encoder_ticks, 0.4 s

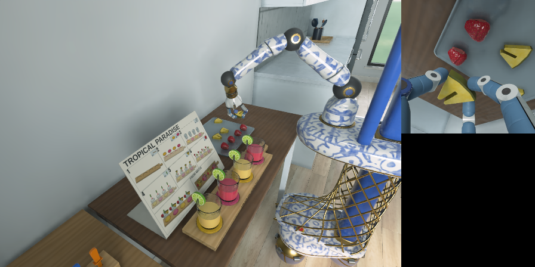R joints -15 46 19 83 -34 70 43, 532 158 116, -2 -38 -92, 100 7 -6, 33, tips 0 -37 146, 8 3 147, -24 15 148. Torso joints 592. Base. Camera 47 1195 691, 49 -70 -52, -83 -56 -4
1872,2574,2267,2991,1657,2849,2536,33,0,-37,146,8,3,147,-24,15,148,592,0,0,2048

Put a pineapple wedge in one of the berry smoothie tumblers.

1821,2563,2327,3050,1518,2920,2236,18,0,-33,146,7,2,146,-22,13,147,591,0,0,2048
